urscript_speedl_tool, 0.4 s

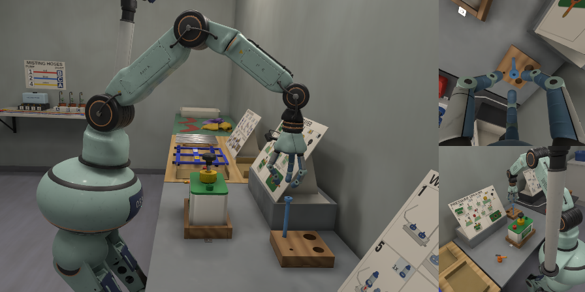R 217 312 945, -1 100 0, 99 1 13, 38, tips 0 -26 146, 23 13 147, -23 14 146. Base. Camera 1278, 1 22 97, 100 -5 0

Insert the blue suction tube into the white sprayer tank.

speedl(in_tool([-0.022, 0.019, 0.033, 0.00, 0.00, -0.08]), a=5)
rq_move(188)
set_thumb([0.000, 0.000, 0.000])
set_index([0.000, 0.000, 0.000])
set_middle([0.000, 0.000, 0.000])
set_base([0.000, 0.000, 0.000])
